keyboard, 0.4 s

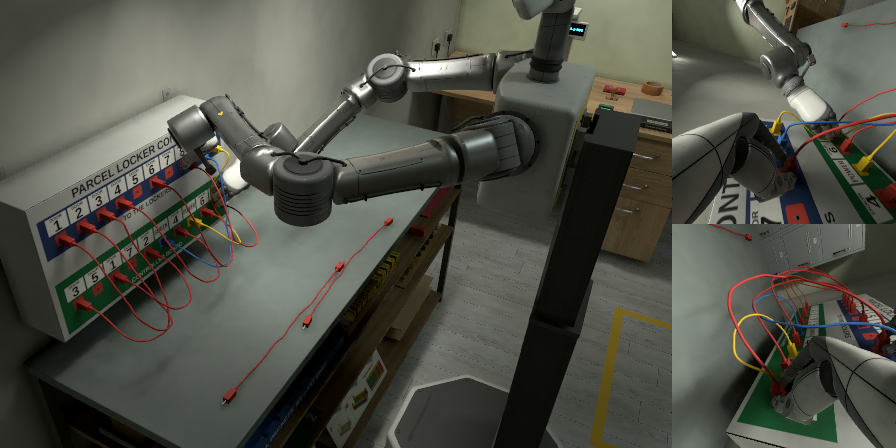R -284 852 1366, -57 77 27, -46 -3 -89, 3, tips 16 37 134, 19 65 135, 7 48 74, -11 44 66. L -331 685 1272, -55 77 33, -47 5 -88, 4, tips 16 -36 133, 17 -65 136, 7 -48 67, -11 -47 60. Base. Camera 1028, 2 56 83, 100 -3 0

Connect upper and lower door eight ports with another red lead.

R> d16 r28 s2 z8 thumb 0 -1 1 index -2 0 -1 middle -1 0 4 ring 0 -2 4 L> d18 r15 s15 z7 thumb -1 6 1 index -1 -7 0 middle 0 0 1 ring 0 1 4
